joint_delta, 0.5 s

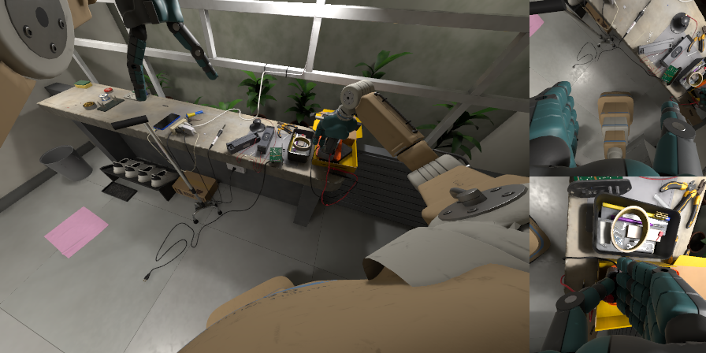R joints 19 55 88 52 -91 39, 543 -543 108, 24 -4 -97, 79 -57 22, 2, tips 0 -19 180, 43 9 183, 14 9 183, -14 9 183, -43 9 183. L joints 113 1 5 23 -108 115, 661 -33 435, 1 0 -100, 0 -100 0, 156, tips 0 97 180, 43 -93 183, 14 -93 183, -14 -93 183, -43 -93 183. Torso joints 462. Camera 101 -38 635, 57 -26 -78, -42 -91 0

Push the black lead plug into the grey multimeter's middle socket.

R497500504499501503501t500499500i500501500m500501500r500501500l500501500 L499500501500499500500
